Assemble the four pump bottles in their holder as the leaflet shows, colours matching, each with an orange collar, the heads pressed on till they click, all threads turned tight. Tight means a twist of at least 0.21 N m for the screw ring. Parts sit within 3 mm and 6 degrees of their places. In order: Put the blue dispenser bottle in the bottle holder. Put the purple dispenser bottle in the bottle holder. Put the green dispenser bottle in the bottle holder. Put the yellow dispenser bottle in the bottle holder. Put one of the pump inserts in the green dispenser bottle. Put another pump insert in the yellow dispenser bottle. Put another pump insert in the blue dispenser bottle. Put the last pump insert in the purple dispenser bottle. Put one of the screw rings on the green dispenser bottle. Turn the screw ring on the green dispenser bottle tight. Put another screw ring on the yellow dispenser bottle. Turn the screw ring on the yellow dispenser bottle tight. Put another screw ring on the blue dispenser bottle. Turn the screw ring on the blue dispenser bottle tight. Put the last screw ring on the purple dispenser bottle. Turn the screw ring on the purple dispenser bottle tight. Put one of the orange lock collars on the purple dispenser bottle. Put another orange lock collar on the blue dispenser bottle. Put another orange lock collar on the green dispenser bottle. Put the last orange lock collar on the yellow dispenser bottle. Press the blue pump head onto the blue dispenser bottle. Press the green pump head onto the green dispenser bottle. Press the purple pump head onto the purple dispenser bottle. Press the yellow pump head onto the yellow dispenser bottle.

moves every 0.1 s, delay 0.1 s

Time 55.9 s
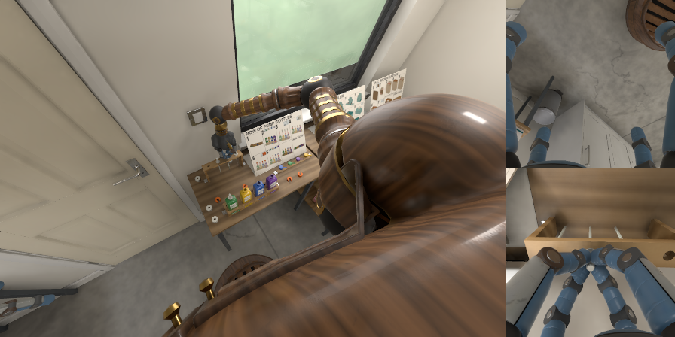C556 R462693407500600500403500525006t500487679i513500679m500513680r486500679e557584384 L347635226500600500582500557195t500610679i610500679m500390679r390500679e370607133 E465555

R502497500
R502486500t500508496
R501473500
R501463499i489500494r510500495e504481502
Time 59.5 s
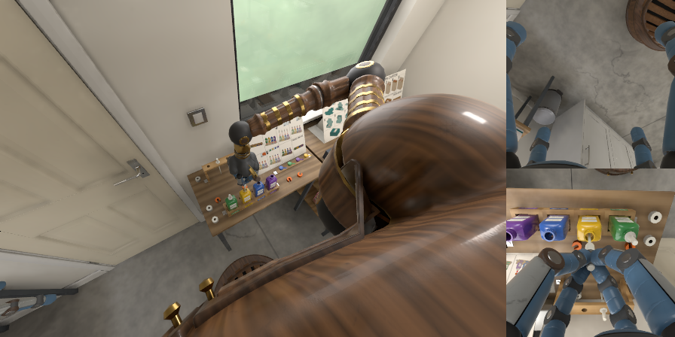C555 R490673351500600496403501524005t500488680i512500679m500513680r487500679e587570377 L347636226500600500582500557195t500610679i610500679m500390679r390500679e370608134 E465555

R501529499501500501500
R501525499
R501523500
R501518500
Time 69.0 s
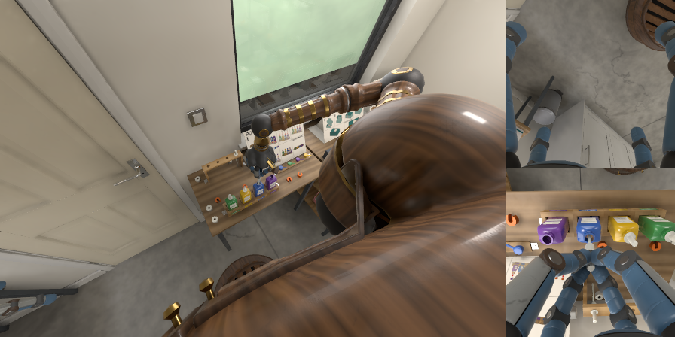C555 R509675361500600496404501527006t500488680i512500681m500514680r486500679e608570366 L347636226500600500582500557195t500610679i610500679m500390679r390500679e370608134 E465555

R501527499e495518501
R501523500
R501518499m502485492
R501512499
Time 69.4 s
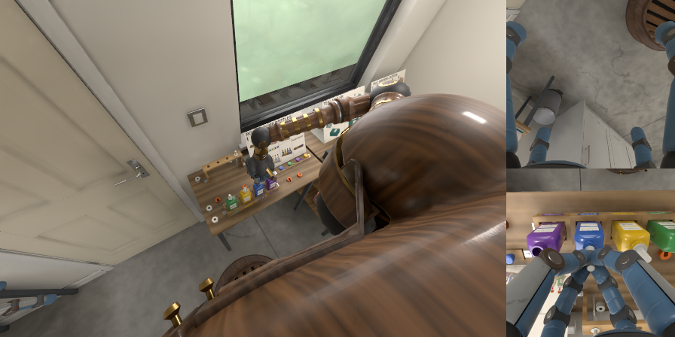C555 R509688361499600496404501527005t500488680i512500680m500513680r487500679e606579366 L347636226500600500582500557195t500610679i610500679m500390679r390500679e370608134 E465555

R501506499t500509495i486499492m502487493r510500494
Rt500508496i488499493m502489494r508500496
hold
hold
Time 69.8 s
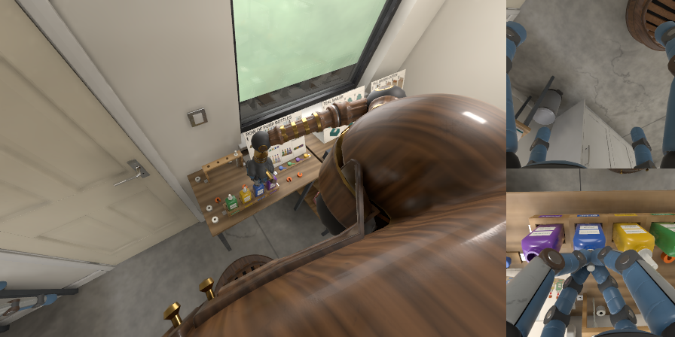C555 R509691361499600496404501527005t500488680i512500680m500513680r486500679e606581366 L347636226500600500582500557195t500610679i610500679m500390679r390500679e370608134 E465555

Rt500504498i494500497m501494497r504500498
Rt500500499i499500500m500499500r500500499
Rt500499500i501500500m500501500r499500500
Rt500499500i501500500m500502500r499500500
Rt500498500i502500500r498500500
R501498500t500497499i503500499m500503499r497500499
R501489500t500492499i509500499m500507499r492500500
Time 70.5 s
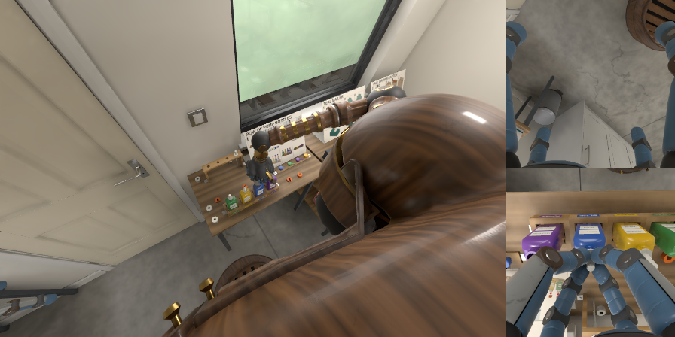C555 R509691361499600496404501527011t500485680i514500681m500516680r484500679e606581366 L347636226500600500582500557195t500610679i610500679m500390679r390500679e370608134 E465555

R500480501t500488499i513500499m500512499r487500500
R494476508t500485500i515500500m500515500r484500501
R487476520t500490500i511500500m500511500r489500500
R479479534501500500500m500506500r496500500e481486514
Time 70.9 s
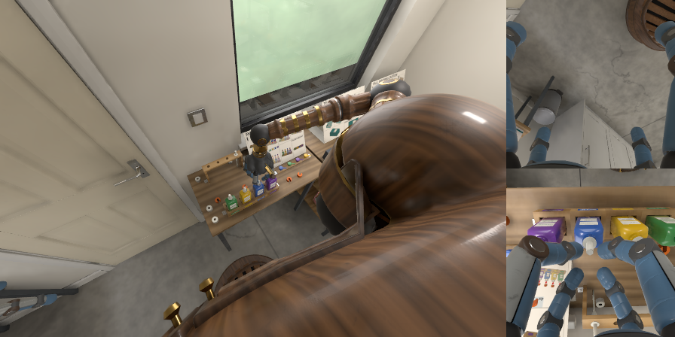C555 R507683364499600496404500527038t500471679i528500679m500528679r470500679e605577367 L347636226500600500582500557195t500610679i610500679m500390679r390500679e370608134 E465555

R473483544e471488518
R469487549501500500500e469493518
R468491550e467498517
R468494550502501500500e463500517
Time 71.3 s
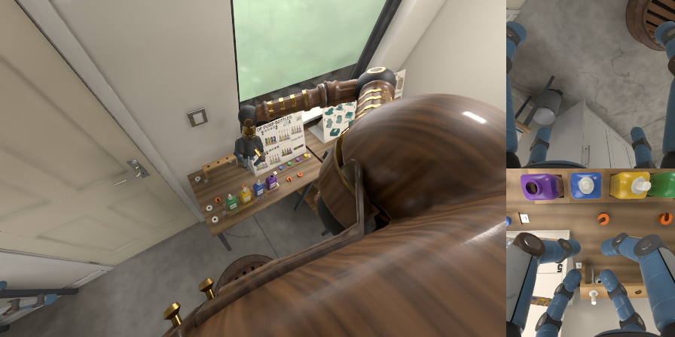C555 R496676381500600497404500528044t500468679i532500679m500532679r468500679e595572374 L347637226500600500582500557195t500610679i610500679m500390679r390500679e370608134 E465555

R469497549503501500500e464502515
R469500548e463507513
R471504546e464509511
R479510536502500500500e470509508
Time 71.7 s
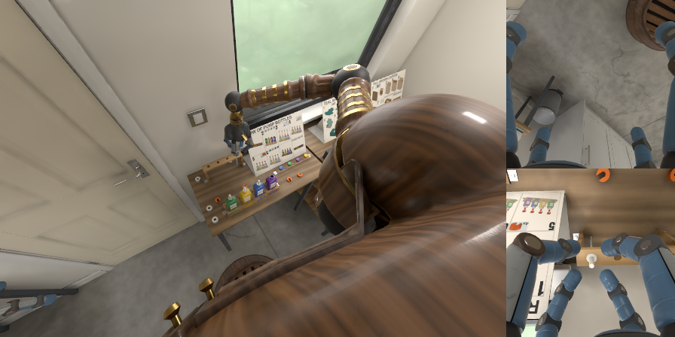C555 R481675405500600498404501528044t500468679i532500679m500532679r468500679e579573380 L347636226500600500582500557195t500610679i610500679m500390679r390500679e370608133 E465555

R487514524e477511505
R494519511e486512502
R500520502
R502513498
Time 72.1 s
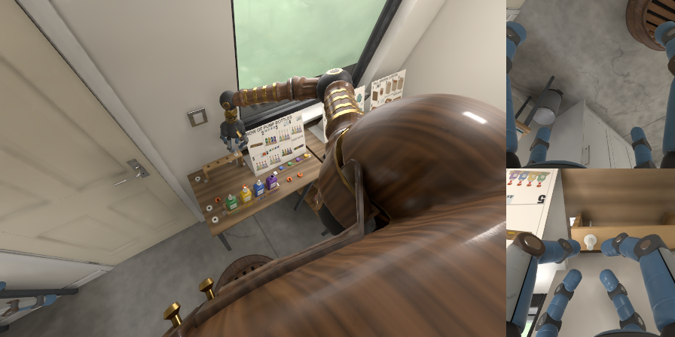C556 R475682414500600499404501528044t500468679i532500679m500532679r468500679e569577382 L347636226500600500582500557195t500610679i610500679m500390679r390500679e371608133 E465555

hold
hold
hold
R502507500t500505500i494500499m500495500r504500500
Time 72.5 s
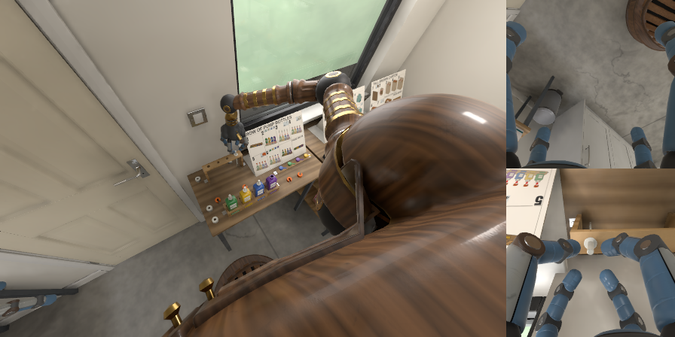C556 R475684414500600500404500528044t500468679i532500679m500532679r468500679e569579382 L347636226500600500582500557195t500610679i610500679m500390679r390500679e370608133 E465555

R502515500501499501500
R501518500t500505500i494500500m500495500r504500500
R501517500t500505500i495500500m500495500r505500500
R501514499t500505500i495500500m500495500
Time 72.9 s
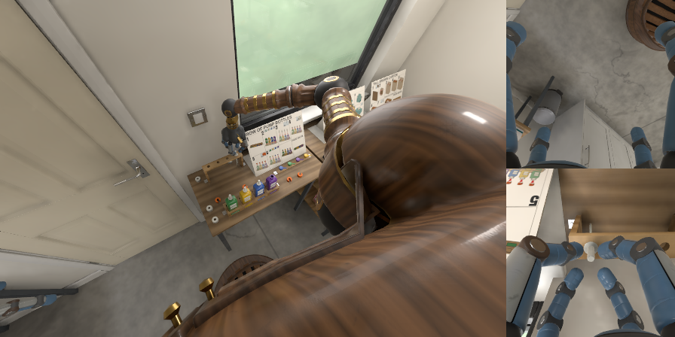C556 R475691414499600501404499528034t500474679i526500679m500527679r472500679e568583382 L347636226500600500582500557195t500610679i610500679m500390679r390500679e370608133 E465555

R501510499t500505500i495500500m500495500r505500500
Rt500505500i495500500m500495500r505500500
Rt500505500i495500500m500495500r505500500
Rt500505500i495500500m500494500r505500500
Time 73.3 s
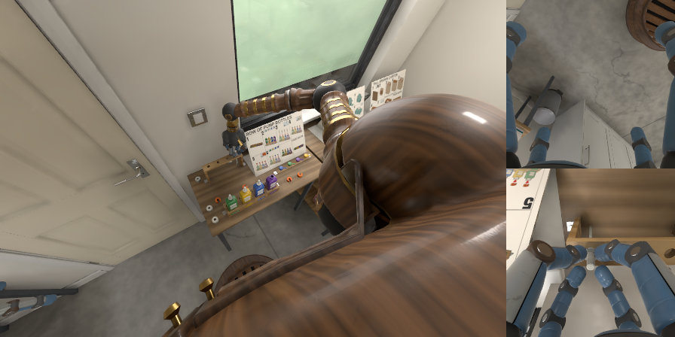C556 R475695414499600501404499527023t500480679i521500679m500522679r477500679e568586381 L347636226500600500582500557195t500610679i610500679m500390679r390500679e370608133 E465555

Rt500505500i494500500m500494500r505500500
Rt500505500i494500500m500494500r505500500
Rt500506500i494500500m500494500r506500500
Rt500506499i494500499m500494499r506500499
